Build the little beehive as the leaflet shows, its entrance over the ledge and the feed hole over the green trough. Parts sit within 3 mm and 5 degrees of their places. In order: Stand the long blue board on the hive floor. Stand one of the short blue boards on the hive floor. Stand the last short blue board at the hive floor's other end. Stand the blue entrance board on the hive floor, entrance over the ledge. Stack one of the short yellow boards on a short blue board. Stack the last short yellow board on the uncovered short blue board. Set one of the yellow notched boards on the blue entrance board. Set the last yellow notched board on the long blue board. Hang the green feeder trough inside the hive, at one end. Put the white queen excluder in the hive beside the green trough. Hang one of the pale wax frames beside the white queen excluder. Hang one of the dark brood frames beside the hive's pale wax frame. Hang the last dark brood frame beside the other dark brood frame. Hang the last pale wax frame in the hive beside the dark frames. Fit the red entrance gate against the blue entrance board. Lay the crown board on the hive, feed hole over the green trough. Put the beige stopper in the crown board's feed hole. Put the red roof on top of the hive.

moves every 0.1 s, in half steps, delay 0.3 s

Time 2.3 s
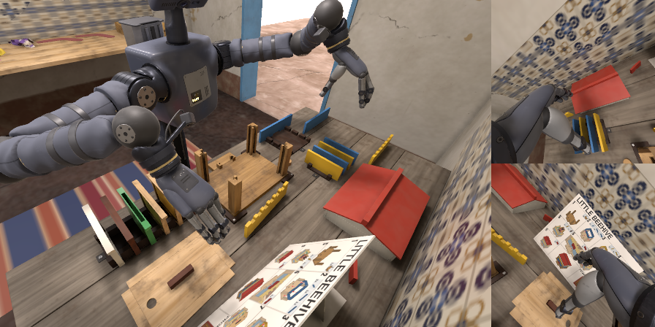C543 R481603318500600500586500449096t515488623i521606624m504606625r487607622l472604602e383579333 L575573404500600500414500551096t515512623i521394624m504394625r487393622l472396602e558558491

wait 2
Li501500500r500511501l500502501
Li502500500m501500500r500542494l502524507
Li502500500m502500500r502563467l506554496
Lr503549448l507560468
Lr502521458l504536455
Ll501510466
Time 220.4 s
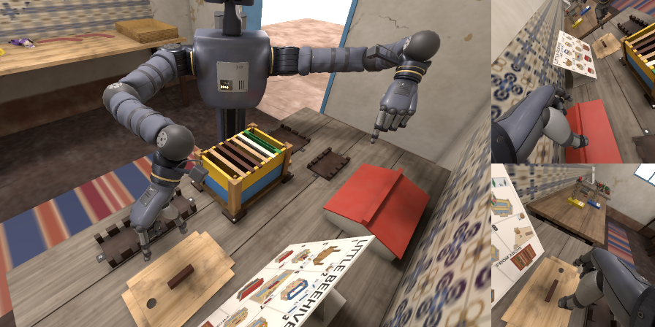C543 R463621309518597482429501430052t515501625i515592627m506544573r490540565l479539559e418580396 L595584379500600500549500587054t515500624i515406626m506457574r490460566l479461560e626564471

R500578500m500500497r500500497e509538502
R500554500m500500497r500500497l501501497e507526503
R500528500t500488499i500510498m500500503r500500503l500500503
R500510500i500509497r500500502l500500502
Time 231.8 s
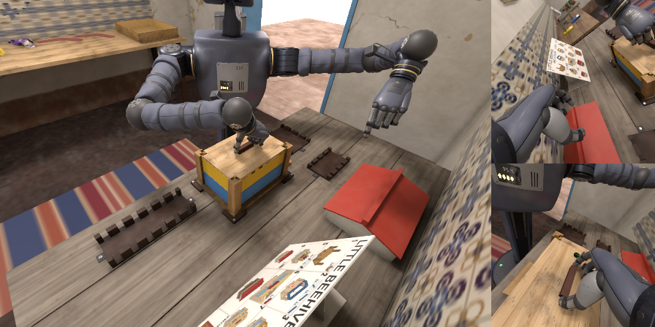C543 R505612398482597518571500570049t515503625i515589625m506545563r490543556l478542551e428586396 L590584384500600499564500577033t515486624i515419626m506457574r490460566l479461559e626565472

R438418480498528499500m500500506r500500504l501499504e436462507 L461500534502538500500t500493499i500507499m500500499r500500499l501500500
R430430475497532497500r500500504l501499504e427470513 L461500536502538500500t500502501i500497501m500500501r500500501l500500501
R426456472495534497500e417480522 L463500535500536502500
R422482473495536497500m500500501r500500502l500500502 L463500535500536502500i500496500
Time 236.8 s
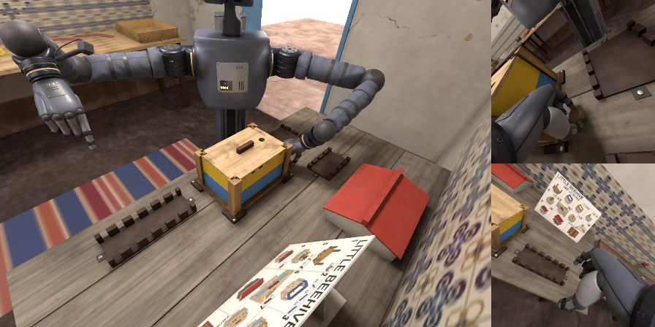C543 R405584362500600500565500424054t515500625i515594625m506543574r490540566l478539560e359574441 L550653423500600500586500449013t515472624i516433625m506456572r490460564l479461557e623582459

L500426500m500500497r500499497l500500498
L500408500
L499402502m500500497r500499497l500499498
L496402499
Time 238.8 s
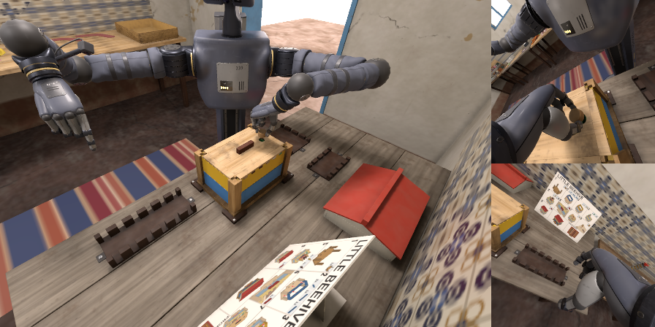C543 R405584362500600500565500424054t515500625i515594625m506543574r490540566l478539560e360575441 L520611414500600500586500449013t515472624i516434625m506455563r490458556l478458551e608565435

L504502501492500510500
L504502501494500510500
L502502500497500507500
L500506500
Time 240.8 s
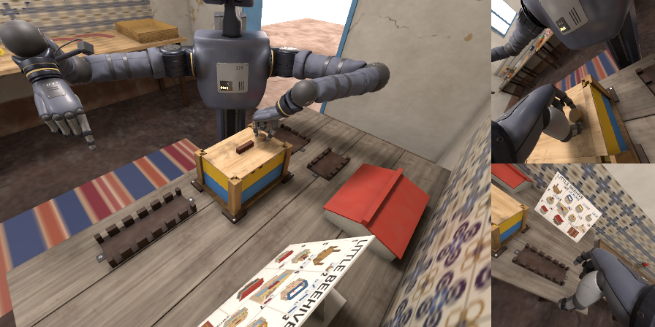C543 R405584362500600500565500424054t515500625i515594625m506543574r490540566l478539560e360575441 L520615413491599495586505448018t515476624i516430625m506455563r490458556l478458551e612569438

L498488500m500500506l500501503
Lt500501500m500501505r500500502l500500502
Lr500500502
Lt500497500i500503500m500500502r500500504l501501504
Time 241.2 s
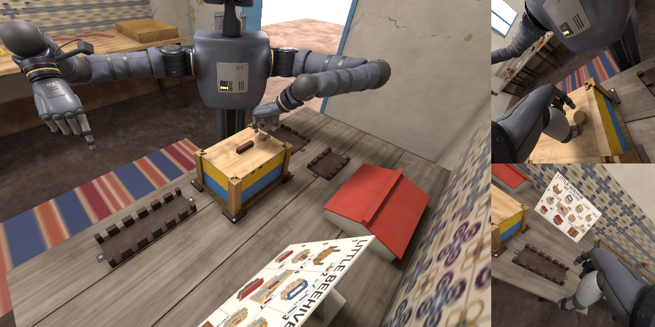C543 R405584362500600500565500424054t515500625i515594625m506543574r490540566l478539560e360574441 L519611414491599494586505448021t515478624i515429625m506456569r490460561l478460555e611567438

Lt500489500i500511500l501501503
hold
hold
Lt501491498i502510497m500500499r500500499l500499499
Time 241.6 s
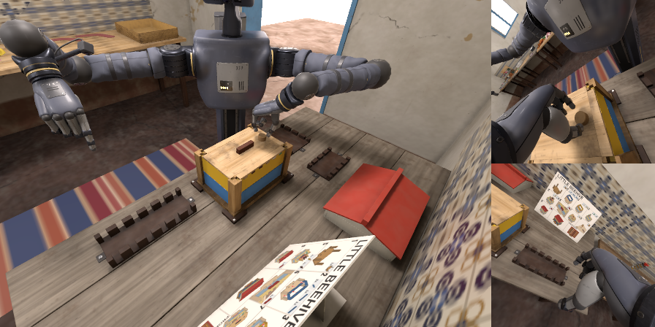C543 R405584362500600500565500424054t515500625i515594625m506543574r490540566l478539560e360574441 L519611414491599495586505448018t515476624i515430625m507456574r490460565l479461559e611567438

Lt500500501i500502500m499500500r499500500l500499500
Lt500499501i500501501l500500501
Lt500490497i501509497m500500499r500500499l500500499
Lt500499500i500500501m500500501r501500500l500501500
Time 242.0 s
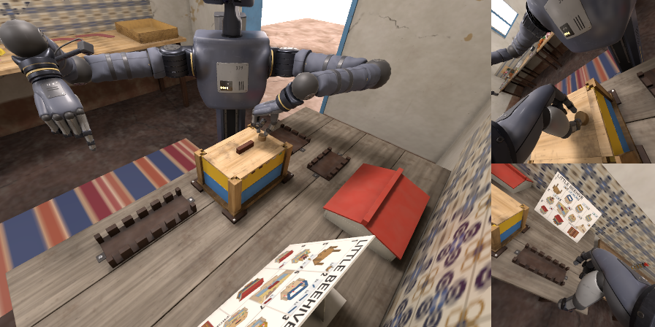C543 R405584362500600500565500424054t515500625i515594625m506543574r490540566l478539560e360574441 L519611414491599495586505448000t516464623i516443624m507456574r490460565l479461559e611567438

hold
Li499495502m500500501r500500501l500500501
L500502500
L500504500
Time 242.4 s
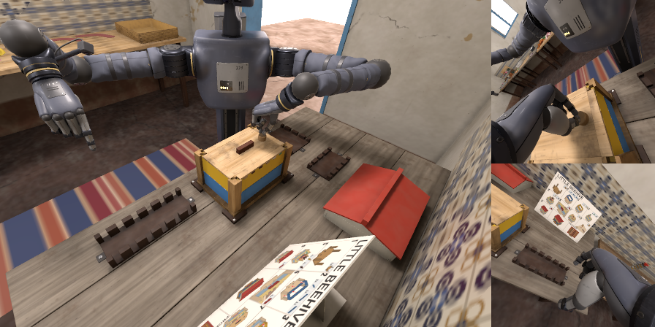C543 R405584362500600500565500424054t515500625i515594625m506543574r490540566l478539560e360574441 L519611414491599495586505448000t515462623i516445625m506456574r490460565l478461559e611567438

L500510500
L502514500
L502520500
L500526498500500500500
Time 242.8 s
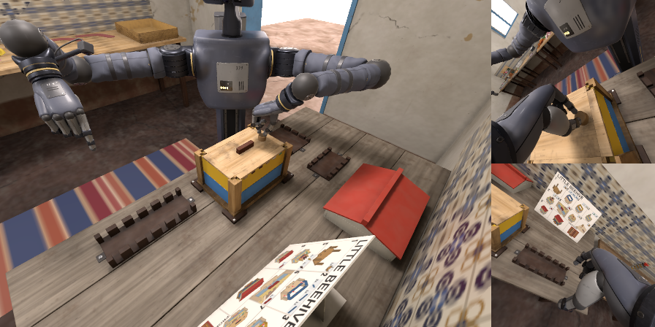C543 R405584362500600500565500424054t515500625i515594625m506543574r490540566l478539560e360574441 L519611414491599495586505448001t515465624i516442626m506456574r490460566l478461560e611567438

L500528498
L500530498i500501499
hold
hold
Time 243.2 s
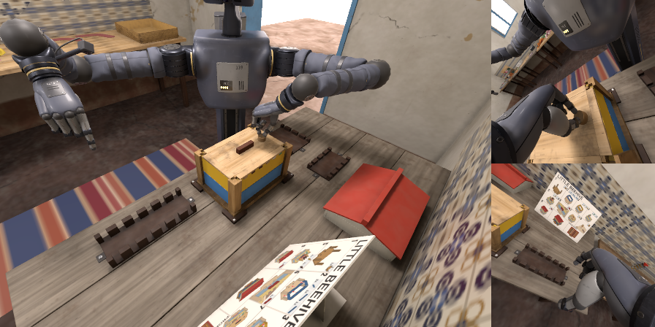C543 R405584363500600500565500424054t515500625i515594625m506543574r490540566l478539560e360574441 L520612413492599493586504449000t514463623i516441626m506456575r490460566l478461560e612567438

Lt502503501i501503499
Lt502497500i502508498m500500499r500500499l501500499
L500526498m500500497r500500497l501499498
L500510500t501496499i501509497l501500497
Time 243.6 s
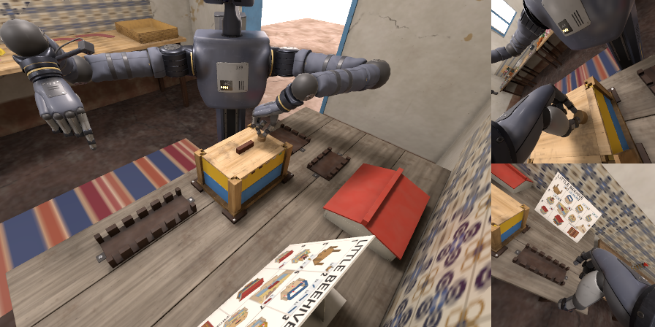C543 R405584363500600500565500424054t515500625i515594625m506543574r490540566l478539560e360574441 L520612413492599493586503449000t514463623i516440626m506456575r490460566l478461560e612567438

L502490500m500500498l500500498
L505480497502496501500t501501500i500503499
L511474495500490502500t500512502i499490501m500500501r500500502l500500502
L525484492500480502500t500517502i498483502m500500502e520488530
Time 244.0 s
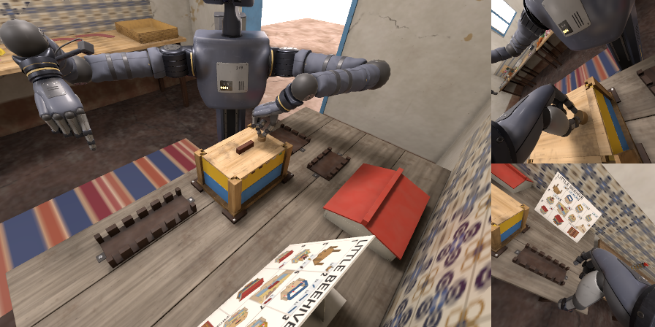C543 R405584362500600501565500424054t515500625i515594625m506543574r490540566l478539560e360575441 L520611413492599494586504448000t515460622i517445624m506456572r490460563l479461557e611567438

L536496485502470500500i499486501r500500502
L541500480502466500500m500500502l500500501
L542500478500464500500r500500501
L544500479500462498500
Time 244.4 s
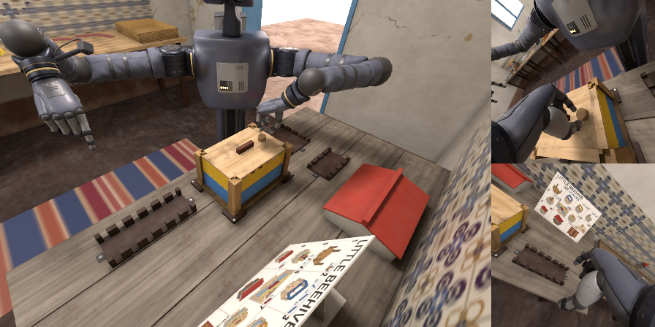C543 R405584362500600500565500424054t515500625i515594625m506543574r490540566l478539560e360574441 L525608411493600494592504462016t515475624i515431626m506456573r490460565l479461559e615566444

L545500481501462498500
L543500482502464500500
L542500480500464500500
L542500478500462500500
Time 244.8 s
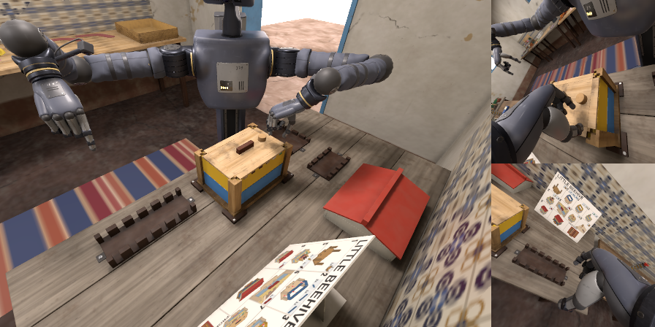C543 R405584362500600500565500424054t515500625i515594625m506543574r490540566l478539560e360574441 L534608406495600493599504490020t515477624i515429625m506456575r490460566l479461559e621567454

L544500479502462500500
L544500479502464500500
L542500480501464498500
L542500480501462498500e507496529
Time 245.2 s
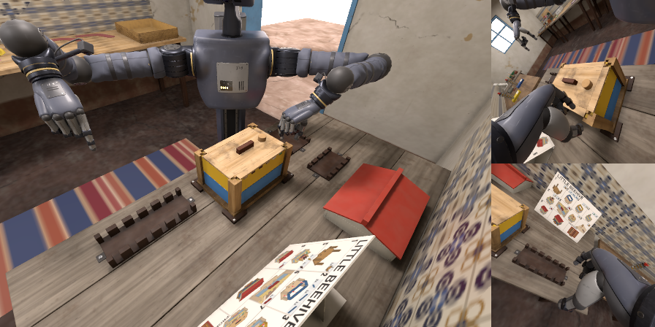C543 R405584362500600500565500424054t515500625i515594625m506543574r490540566l478539560e360574441 L544608402497600493598504518020t515477624i515429625m506456575r490460566l479461559e624568463

L542500480500462500500
L544500479500464500500
L545500481502464500500
L542500480502462500500
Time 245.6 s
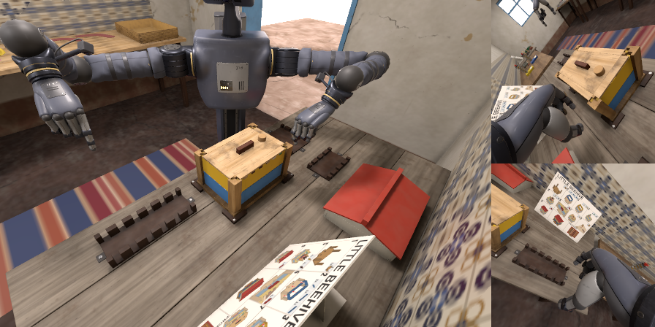C543 R405584362500600500565500424054t515500625i515594625m506543574r490540566l478539560e360574441 L554608397500600493589503546020t515477624i515429625m506456575r490460566l479461559e626569470

L542500480500462500500
L542500480500464500500
L544500479500464500500
L544500479500462500500
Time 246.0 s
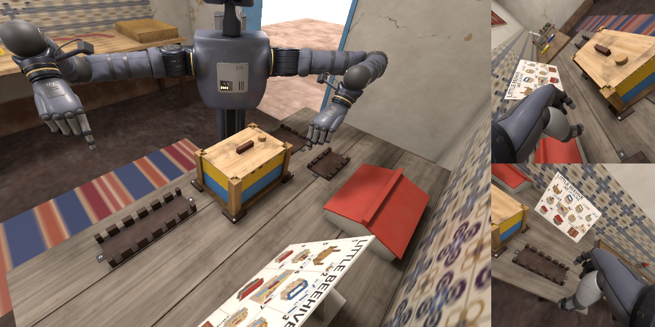C543 R405584362500600500565500424054t515500625i515594625m506543574r490540566l478539560e360574441 L564608393501600495572503569020t515477624i515429625m506456575r490460566l479461559e627570475

L544500479502462500500
L544500479502464500500
L542500480500464500500
L542500480500462500500
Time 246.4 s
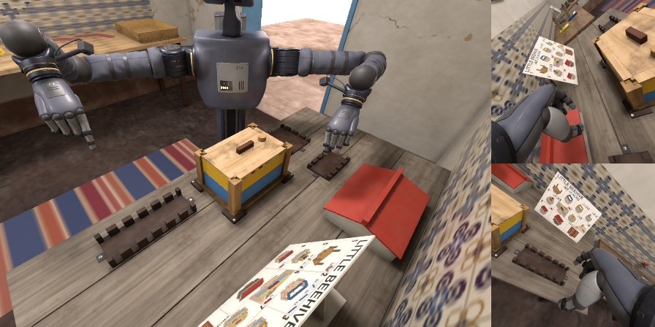C543 R405584362500600500565500424054t515500625i515594625m506543574r490540566l478539560e360574441 L574608388502600496550502587020t515477624i515429625m506456575r490460566l479461559e628571477

L544500479500462500500
L544500479500464500500
L542500480500464502500
L542500480500462502500
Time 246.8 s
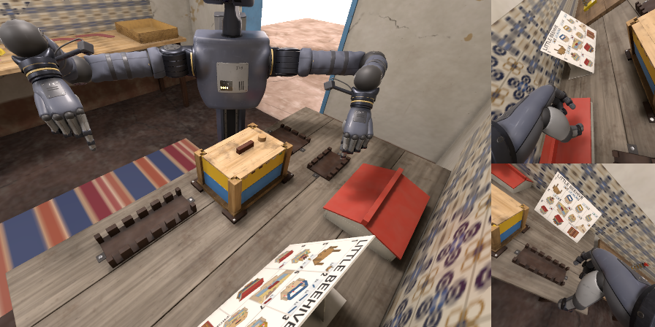C543 R405584362500600500565500424054t515500625i515594625m506543574r490540566l478539560e360574441 L583608383503600497523502597020t515477624i515429625m506456575r490460566l479461559e628571477

L544500479502462500500e497488488
L544500479502464500500
L542498478500464500500
L542502480500462500500
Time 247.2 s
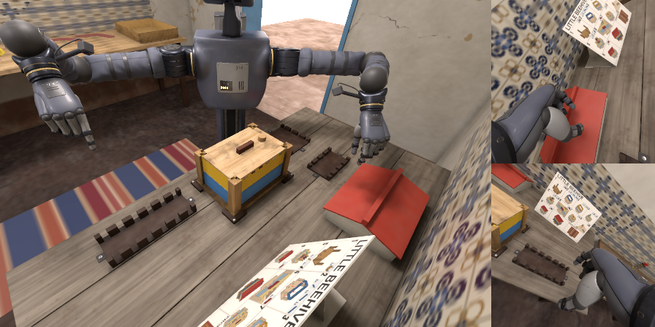C543 R405584362500600500565500424054t515500625i515594625m506543574r490540566l478539560e360574441 L593608379502600499494501600020t515477624i515429625m506456575r490460566l479461559e627570475

L544500479500462500500
L544500479500464500500
L542502480498464500500
L542514480498462500500
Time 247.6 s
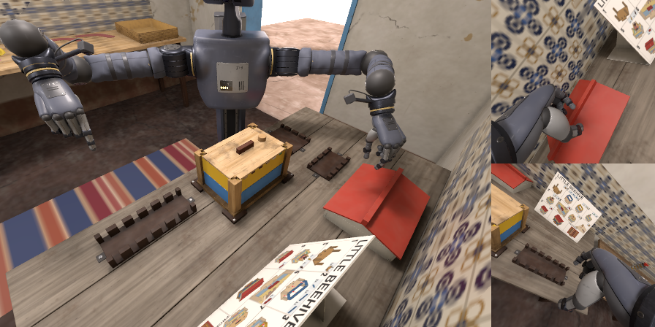C543 R405584362500600500565500424054t515500625i515594625m506543574r490540566l478539560e360574441 L603608374502600500466501594020t515477624i515429625m506456575r490460566l479461559e627568471

L542532480500462502500
L541560480500466502500
L535578483500470500500
L522564491500482500500e496508484
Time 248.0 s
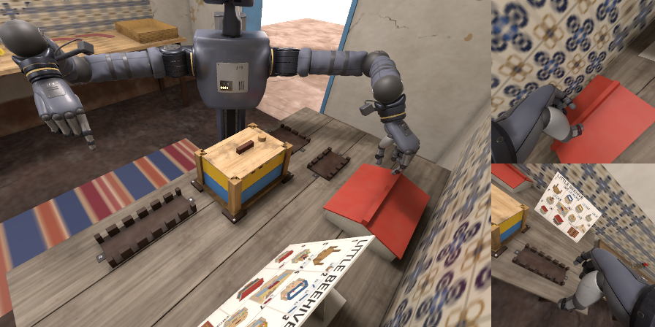C543 R405584362500600500565500424054t515500625i515594625m506543574r490540566l478539560e360574441 L613611369500600499441501581020t515477624i515429625m506456575r490460566l479461559e625568466

L512540497500492500500e499504494
L504516499e500502498
Le500502500
hold
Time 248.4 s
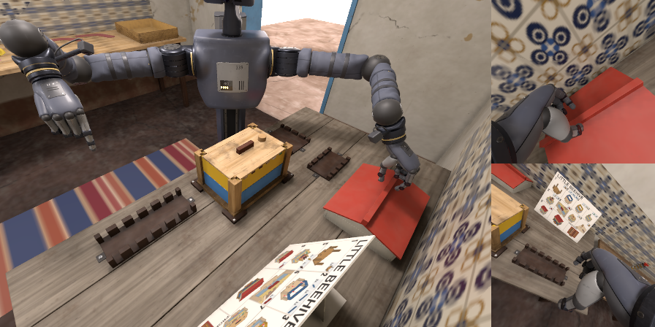C543 R406584362500600500565500424054t515500625i515594625m506543574r490540566l478539560e359574441 L618625367500600500429500571020t515477624i515429625m506456575r490460566l479461559e624570463

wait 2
Lt500504501i500495501m500500504
Lt500514502i502486502m499498520
Lt500525500i505473500m498477541
Lt500528497i504475498m499446543
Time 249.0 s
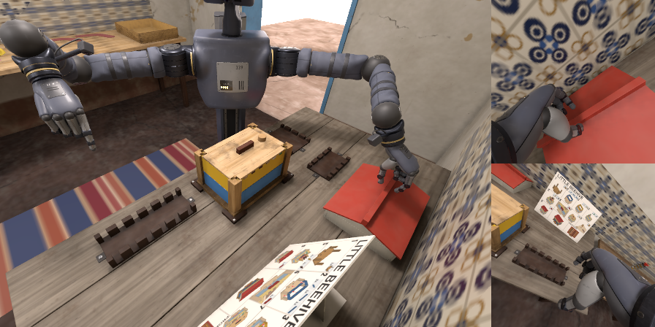C543 R405584362500600500565500424054t515500625i515594625m506543574r490540566l478539560e359574441 L618625367500600500429500571020t515478624i515429626m506456575r490460566l479461559e624570462

Lt500521497i506482497m501448527
Lm502463507
Lm501484500
hold
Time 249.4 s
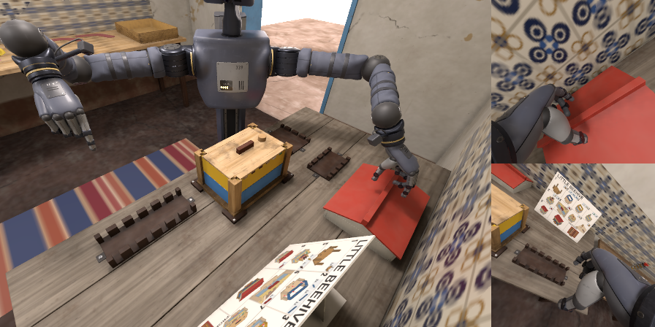C543 R405584362500600500565500424054t515500625i515594625m506543574r490540566l478539560e359574441 L618625367500600500429500571081t515505624i520400626m504419624r490460566l479461559e624570462

hold
Lt500491502i500504501m500504500
Lt500483502i500512501m500511500
Lt500485501i500513501m500511500
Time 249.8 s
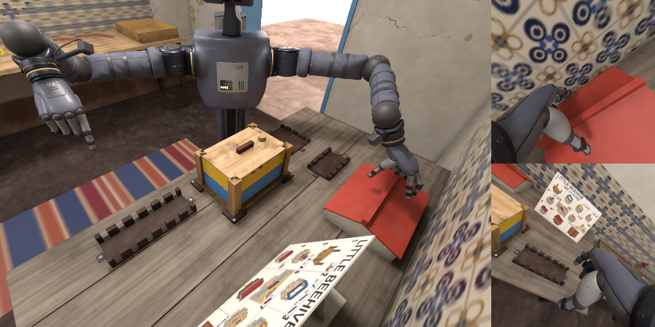C543 R405584362500600500565500424054t515500625i515594625m506543574r490540566l478539560e359574441 L618625367500600500429500571096t515512623i523394624m506394626r490460566l479461559e624570462

Lt500490500i500511500m500511500
Lt500491500i500510500m500511500
Lt500489500i500510500m500512500
Lt500489500i500510500m500512500
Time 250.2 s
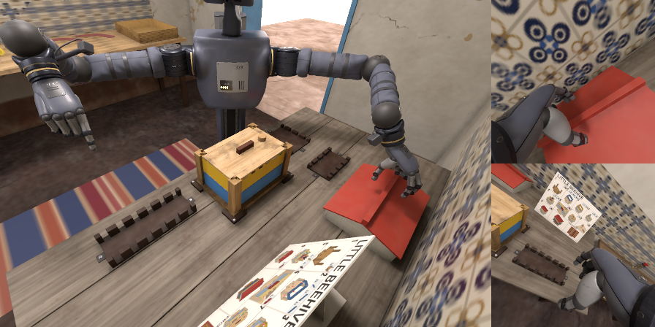C543 R405584362500600500565500424054t515500625i515594625m506543574r490540566l478539560e359574441 L618625367500600500429500571072t515495625i523409626m506407626r490460566l479461559e624570462

Lt500491500i500511500m500512500
Lt500500499i500503500m500504500
Lt501493499i500504499m500504499r500500499l500500499
Lt500498500i500505500m500504500r499500500l501500500
